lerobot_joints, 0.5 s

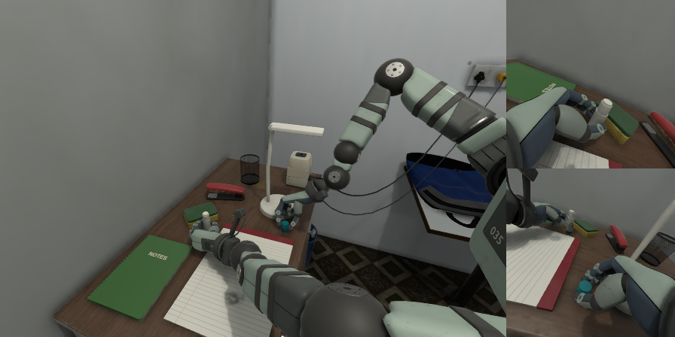R joints 126 29 19 121 3 32 2, 515 -141 23, 13 49 -86, 97 -25 0, 19, tips 13 20 105, 20 50 106, 5 53 106, -8 34 56. L joints 86 8 51 61 -10 30 16, 719 -36 39, 47 -82 -32, -87 -50 2, 18, tips 13 -21 105, 20 -51 106, 5 -52 106, -9 -34 56. Torso joints 771. Camera 409 380 497, 32 -82 -48, -93 -37 0
{"right_j1.pos": 126.0, "right_j2.pos": 28.8, "right_j3.pos": 19.3, "right_j4.pos": 120.7, "right_j5.pos": 3.3, "right_j6.pos": 31.6, "right_j7.pos": 2.4, "right_grip.pos": 24, "right_thumb_x.pos": 12.9, "right_thumb_y.pos": 19.8, "right_thumb_z.pos": 104.6, "right_index_x.pos": 19.7, "right_index_y.pos": 50.1, "right_index_z.pos": 105.8, "right_middle_x.pos": 5.1, "right_middle_y.pos": 52.6, "right_middle_z.pos": 105.6, "right_ring_x.pos": -8.4, "right_ring_y.pos": 33.9, "right_ring_z.pos": 56.0, "left_j1.pos": 85.9, "left_j2.pos": 8.5, "left_j3.pos": 51.4, "left_j4.pos": 61.0, "left_j5.pos": -9.6, "left_j6.pos": 29.9, "left_j7.pos": 16.2, "left_grip.pos": 23, "left_thumb_x.pos": 13.0, "left_thumb_y.pos": -20.8, "left_thumb_z.pos": 104.7, "left_index_x.pos": 19.8, "left_index_y.pos": -51.2, "left_index_z.pos": 105.8, "left_middle_x.pos": 5.1, "left_middle_y.pos": -52.4, "left_middle_z.pos": 105.8, "left_ring_x.pos": -8.7, "left_ring_y.pos": -34.0, "left_ring_z.pos": 55.9, "t1.pos": 771.0}

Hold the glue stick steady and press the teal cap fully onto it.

{"right_j1.pos": 129.7, "right_j2.pos": 14.9, "right_j3.pos": 28.4, "right_j4.pos": 116.1, "right_j5.pos": 25.0, "right_j6.pos": 29.3, "right_j7.pos": 29.3, "right_grip.pos": 0, "right_thumb_x.pos": 15.8, "right_thumb_y.pos": 47.4, "right_thumb_z.pos": 96.1, "right_index_x.pos": 17.9, "right_index_y.pos": 38.3, "right_index_z.pos": 101.2, "right_middle_x.pos": 4.6, "right_middle_y.pos": 38.8, "right_middle_z.pos": 100.0, "right_ring_x.pos": -8.4, "right_ring_y.pos": 34.0, "right_ring_z.pos": 51.7, "left_j1.pos": 85.8, "left_j2.pos": 8.4, "left_j3.pos": 51.4, "left_j4.pos": 60.9, "left_j5.pos": -9.6, "left_j6.pos": 29.8, "left_j7.pos": 16.2, "left_grip.pos": 1, "left_thumb_x.pos": 13.9, "left_thumb_y.pos": -37.3, "left_thumb_z.pos": 100.3, "left_index_x.pos": 19.1, "left_index_y.pos": -44.2, "left_index_z.pos": 102.5, "left_middle_x.pos": 5.1, "left_middle_y.pos": -45.9, "left_middle_z.pos": 102.3, "left_ring_x.pos": -8.8, "left_ring_y.pos": -34.0, "left_ring_z.pos": 52.7, "t1.pos": 771.0}
